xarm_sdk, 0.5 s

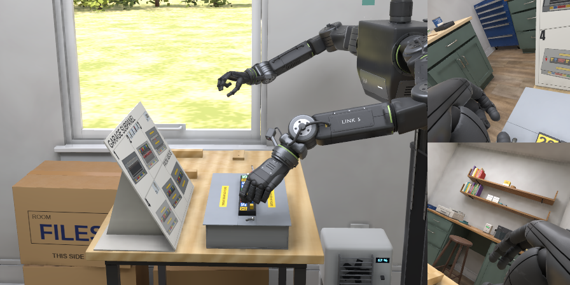R 503 -470 190, 61 43 -67, 74 0 67, 24, tips 12 21 104, 20 57 105, 5 57 105, -8 34 55, -18 33 50. L 597 443 109, 26 -23 -94, -76 -64 -5, 8, tips 15 -25 90, 15 -54 91, 5 -37 62, -8 -34 55, -18 -33 50. Base. Camera 861 1698 619, -14 -95 -27, -99 15 -1
right.set_servo_cartesian([502.7, -469.6, 190.0, 135.1, -18.6, 107.4])
right.set_gripper_position(250)
right.move_thumb(12.4, 21.0, 104.0)
right.move_index(20.0, 57.1, 105.3)
right.move_middle(5.1, 57.4, 105.3)
right.move_ring(-8.2, 34.0, 55.3)
right.move_little(-18.1, 32.6, 50.1)
left.set_servo_cartesian([597.1, 443.3, 108.9, -176.7, -19.8, -51.0])
left.set_gripper_position(86)
left.move_thumb(14.8, -24.6, 90.1)
left.move_index(14.8, -54.1, 91.4)
left.move_middle(5.1, -36.6, 62.3)
left.move_ring(-8.1, -33.7, 55.5)
left.move_little(-18.2, -32.8, 50.1)
base.move(0.0, 0.0, 0.0)

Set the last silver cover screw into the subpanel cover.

right.move_thumb(12.8, 21.1, 104.1)
right.move_index(20.0, 57.2, 105.3)
right.move_middle(5.1, 57.9, 105.3)
right.move_ring(-8.3, 34.1, 54.4)
right.move_little(-17.9, 32.5, 50.1)
left.set_servo_cartesian([594.7, 444.1, 106.0, -178.3, -24.0, -38.8])
left.set_gripper_position(85)
left.move_thumb(15.1, -24.1, 90.1)
left.move_index(14.7, -53.7, 91.4)
left.move_middle(5.5, -36.5, 62.4)
left.move_ring(-7.9, -33.8, 55.6)
left.move_little(-18.1, -32.9, 50.2)
base.move(-0.1, -0.1, 0.0)
